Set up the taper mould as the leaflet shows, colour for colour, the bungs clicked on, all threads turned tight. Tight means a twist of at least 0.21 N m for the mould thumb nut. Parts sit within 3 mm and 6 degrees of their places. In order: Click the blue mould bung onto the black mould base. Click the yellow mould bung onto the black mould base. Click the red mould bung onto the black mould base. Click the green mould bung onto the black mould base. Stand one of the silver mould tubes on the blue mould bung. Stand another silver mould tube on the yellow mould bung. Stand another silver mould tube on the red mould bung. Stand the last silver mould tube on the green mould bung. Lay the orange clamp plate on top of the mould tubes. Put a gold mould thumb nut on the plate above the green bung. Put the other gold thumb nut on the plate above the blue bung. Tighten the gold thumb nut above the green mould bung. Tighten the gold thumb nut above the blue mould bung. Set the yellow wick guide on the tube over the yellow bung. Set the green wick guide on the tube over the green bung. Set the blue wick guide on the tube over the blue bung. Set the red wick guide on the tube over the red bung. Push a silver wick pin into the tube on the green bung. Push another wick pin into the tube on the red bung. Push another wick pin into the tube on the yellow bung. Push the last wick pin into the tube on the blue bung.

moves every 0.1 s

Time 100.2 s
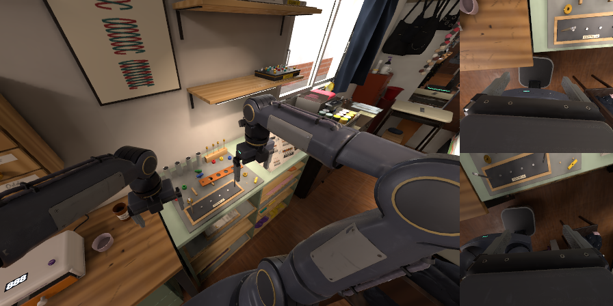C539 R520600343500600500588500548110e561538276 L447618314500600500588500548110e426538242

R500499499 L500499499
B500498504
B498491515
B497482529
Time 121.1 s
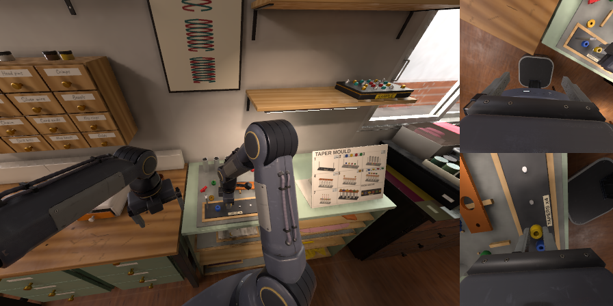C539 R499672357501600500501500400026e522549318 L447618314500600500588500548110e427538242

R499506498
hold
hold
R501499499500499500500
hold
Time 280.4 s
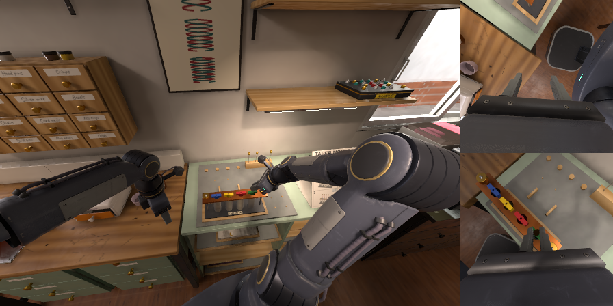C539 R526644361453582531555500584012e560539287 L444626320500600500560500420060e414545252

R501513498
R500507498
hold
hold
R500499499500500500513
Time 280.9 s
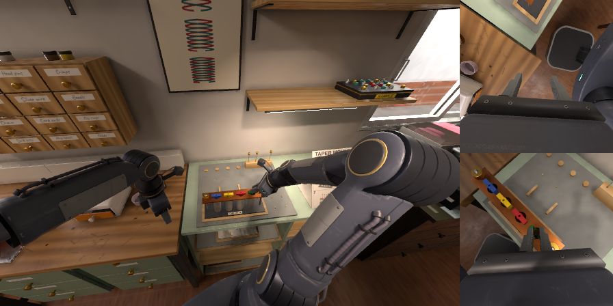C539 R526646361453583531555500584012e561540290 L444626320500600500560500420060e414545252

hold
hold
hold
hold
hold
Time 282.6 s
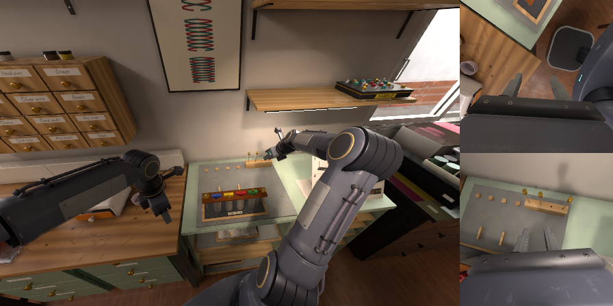C539 R553637409476583551592503539030e566551310 L444626320500600500560500420060e414545251

R527508549501518500500
R523509544501515499500
R518510535501511500500
R513510528501508500500
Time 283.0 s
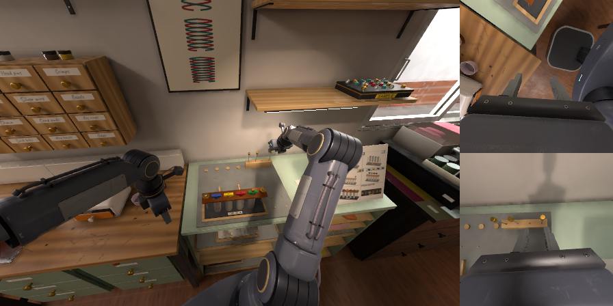C539 R563641427487583555598503519030e563560325 L444626320500600500560500420060e414545251

R507509519500505500500
R502508511
R500504504
hold
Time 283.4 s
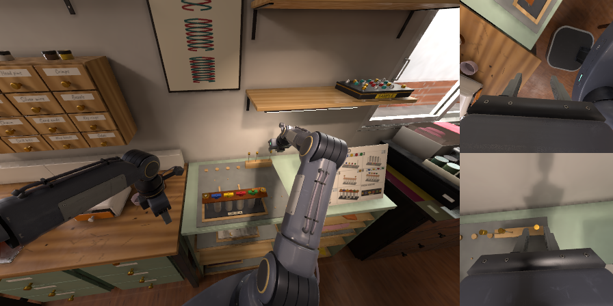C539 R565645435490583555599503513030e562566330 L444626320500600500560500420060e414545251

hold
hold
hold
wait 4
R499505502501502500500
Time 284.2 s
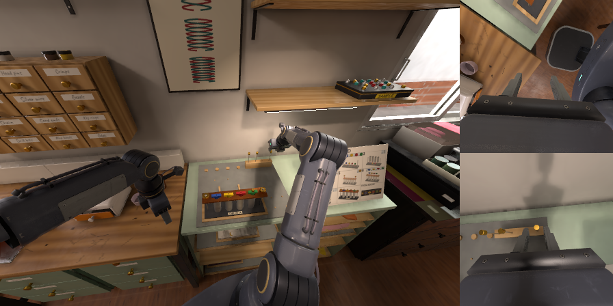C539 R565646435490582556599503512030e562565330 L444626320500600500560500420060e414545251

R498512506
R498514507500501500500
R499510506500501500479
R498505503
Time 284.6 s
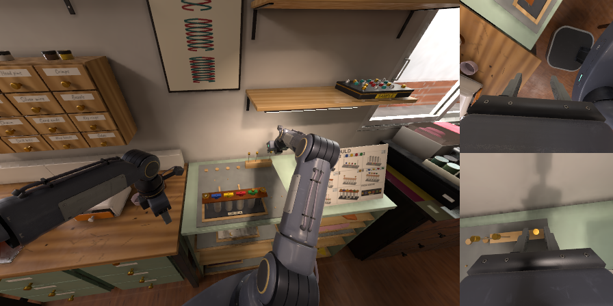C539 R565651438491582556599503510030e561569334 L444626320500600500560500420060e414545251

hold
R499499499
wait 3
R500499498500500500496
hold
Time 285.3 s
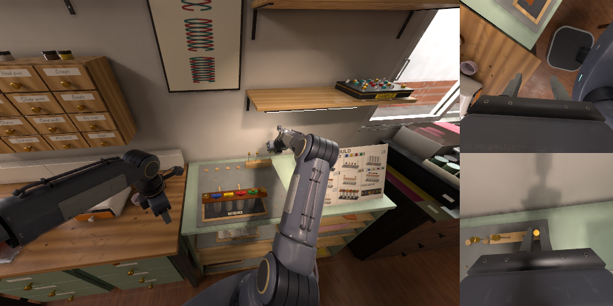C539 R565651438492582556599503510012e561570334 L444626320500600500560500420060e414545251

hold
R499499499
R499493499
R500481499
R501470499
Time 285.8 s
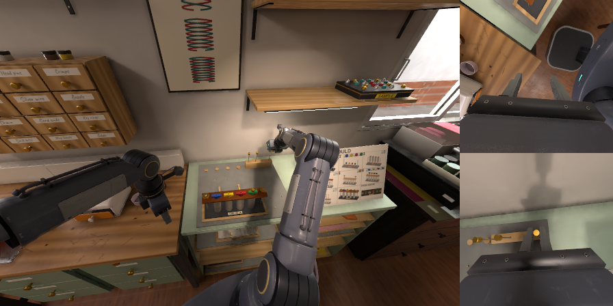C539 R565648438491582556599503510012e561569333 L444626320500600500560500420060e414545251

R501466498
R497469492500501500500
R489473481500503499500
R479475468500506499500
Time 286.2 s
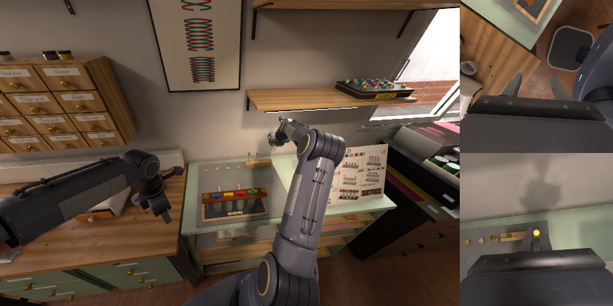C539 R564637436492582556600503509012e558561328 L444626320500600500560500420060e413545251

R471475456500509500500
R467476449500512500500
R466478447499514499500
R466480446499515499500
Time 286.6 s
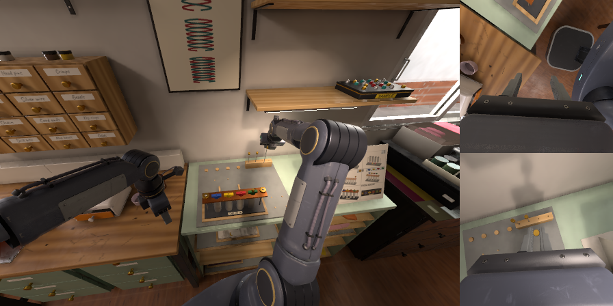C539 R549625415503582557600502491012e550545310 L444626320500600500560500420060e414545251

R466482446499515499500
R466482445499516500500
R466483446500516499500
R466484445500516499500
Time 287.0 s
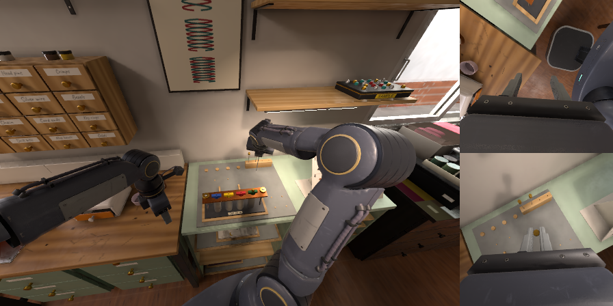C539 R534618391517582554595502469012e551538292 L444626320500600500560500420060e414545252

R465485446499515499500
R466487447499513499500
R469489452499511499500
R475493460499508500500
